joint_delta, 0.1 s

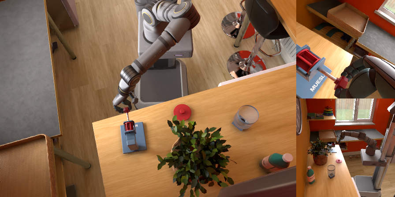R joints -44 53 -79 105 52 48 38, 505 -144 125, 19 28 -94, 12 -96 -26, 26, tips 11 21 104, 18 59 105, 3 59 105. Torso joints 530. Camera 894 36 1124, -40 -7 -91, 0 100 -8

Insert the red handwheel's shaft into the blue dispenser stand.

R501501501498501500500528t501481500i500525496m500521498
